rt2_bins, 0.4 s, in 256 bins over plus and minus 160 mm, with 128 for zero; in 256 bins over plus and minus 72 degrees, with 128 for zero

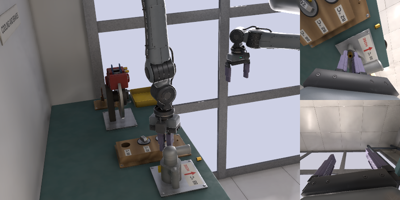R 391 30 140, 0 0 -100, 0 100 0, 94. L 27 587 100, 0 0 -100, -72 -69 0, 18. Base. Camera -894 980 715, 86 -32 -40, -38 -92 -7

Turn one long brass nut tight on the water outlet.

0 128 128 128 128 128 128 0 128 128 129 128 128 210 205 128 128 128
